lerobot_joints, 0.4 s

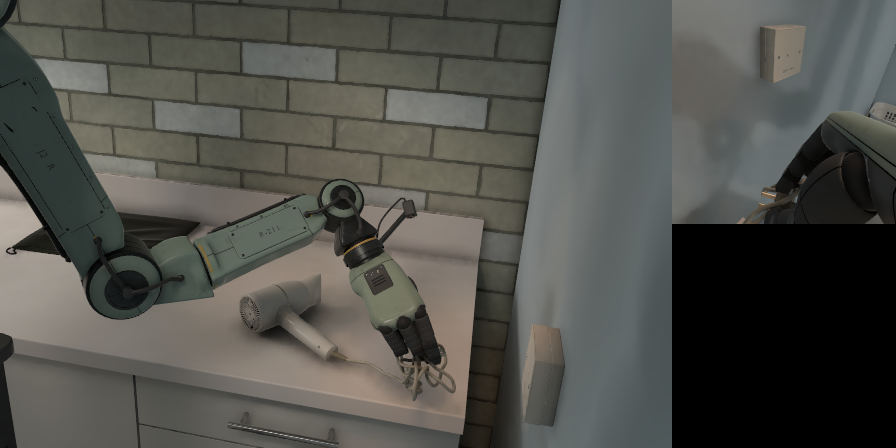R joints 50 15 91 -44 -91 112, 321 -538 115, 18 -47 -87, -93 -36 0, 7, tips 19 39 148, 21 74 149, 8 54 76, -14 51 68. Torso joints 761. Camera -589 -576 671, 91 19 -37, 23 -97 4
{"j1.pos": 50.3, "j2.pos": 15.4, "j3.pos": 91.1, "j4.pos": -44.2, "j5.pos": -90.9, "j6.pos": 111.7, "grip.pos": 6, "thumb_x.pos": 19.2, "thumb_y.pos": 38.5, "thumb_z.pos": 148.0, "index_x.pos": 21.0, "index_y.pos": 74.3, "index_z.pos": 149.4, "middle_x.pos": 8.2, "middle_y.pos": 54.2, "middle_z.pos": 75.8, "ring_x.pos": -13.6, "ring_y.pos": 51.4, "ring_z.pos": 67.9, "t1.pos": 761.0}

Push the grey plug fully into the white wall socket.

{"j1.pos": 53.8, "j2.pos": 17.8, "j3.pos": 89.8, "j4.pos": -46.2, "j5.pos": -96.4, "j6.pos": 115.2, "grip.pos": 0, "thumb_x.pos": 22.2, "thumb_y.pos": 62.6, "thumb_z.pos": 139.9, "index_x.pos": 24.9, "index_y.pos": 51.5, "index_z.pos": 140.6, "middle_x.pos": 8.1, "middle_y.pos": 54.0, "middle_z.pos": 76.8, "ring_x.pos": -13.6, "ring_y.pos": 51.4, "ring_z.pos": 67.8, "t1.pos": 761.0}
